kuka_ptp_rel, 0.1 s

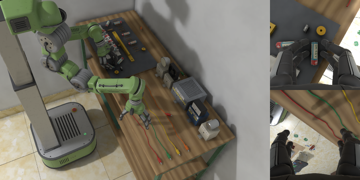R joints 52 -13 63 69 115 149 117, 331 -540 91, 1 -11 -99, 63 -77 9, 126, tips 18 -74 147, 18 74 147, -18 74 147, -18 -74 147. L joints -33 -34 59 82 165 97 -149, 402 -83 37, 23 -44 -87, -89 -46 0, 31, tips 18 23 147, 18 -23 147, -18 -23 146, -18 23 146. Torso joints 738. Base. Camera -49 -1109 1206, 33 52 -78, 88 -47 6

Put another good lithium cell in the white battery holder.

L: PTP_REL {A1 0.10, A2 0.20, A3 -0.37, A4 0.19, A5 0.01, A6 0.06, A7 -0.11}
L: GRIP(30.9)
